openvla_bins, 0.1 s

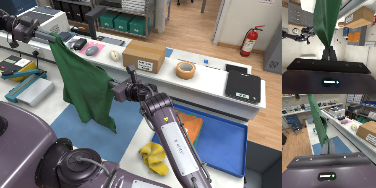R -111 -43 780, -65 -24 72, 72 -50 48, 3. L -351 -224 774, 93 26 26, 1 -71 70, 3. Base. Camera 975, -1 -70 -72

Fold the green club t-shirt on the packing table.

133 119 118 123 129 121 10 127 130 129 129 127 132 12 128 128 128
